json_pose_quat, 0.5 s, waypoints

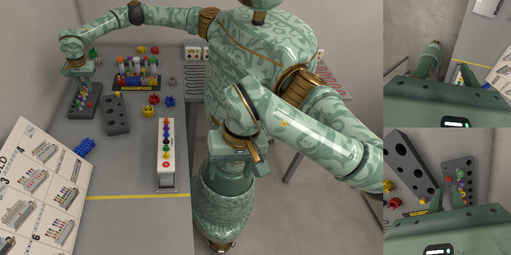R 548 -394 131, -1 1 -100, 89 -45 -1, 23. L 362 331 328, -1 0 -100, 90 -43 -1, 68. Base. Camera 619 559 805, -38 -59 -72, -87 50 5
{"right": {"position": [0.548, -0.394, 0.131], "rotation": [0.008, -0.851, -0.525, 0.000], "gripper": 0.023}, "left": {"position": [0.362, 0.331, 0.328], "rotation": [0.003, -0.847, -0.532, 0.003], "gripper": 0.068}, "base": [0.000, 0.000, 0.000]}

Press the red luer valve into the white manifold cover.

{"right": {"position": [0.552, -0.396, 0.096], "rotation": [0.000, -0.851, -0.525, 0.002]}, "left": {"position": [0.363, 0.332, 0.328], "rotation": [-0.001, -0.847, -0.531, 0.008]}}
